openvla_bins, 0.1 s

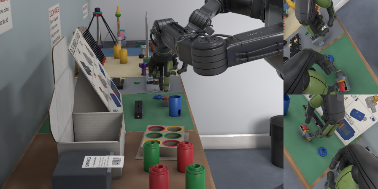R 128 -69 1736, 2 96 27, -91 13 -39, 0, tips 17 37 106, 19 57 108, 7 44 74, -10 40 66, -21 40 59. L 79 -25 1613, 1 99 14, 9 14 -99, 29, tips 15 -25 124, 24 -70 126, 6 -69 125, -10 -40 66, -21 -39 59. Base. Camera 486, -2 -96 -28

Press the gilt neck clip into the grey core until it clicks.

128 128 128 128 128 128 1 128 128 128 128 128 128 128 128 128 128 128 128 128 128 128 130 129 130 125 134 128 91 128 128 128 128 128 128 128 128 128 128 128 128 128 128 128 128 128 128
